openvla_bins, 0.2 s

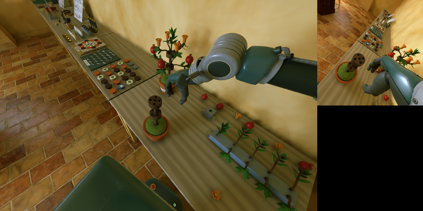R 66 -33 442, 2 64 77, -61 -60 51, 44, tips 15 17 124, 24 76 126, 6 76 125, -10 40 66, -21 39 59. Base. Camera 1513, 0 -61 -79

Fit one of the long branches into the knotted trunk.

169 134 122 122 130 122 66 128 132 128 128 121 128 128 122 128 128 128 128 128 128 128 128 128 128
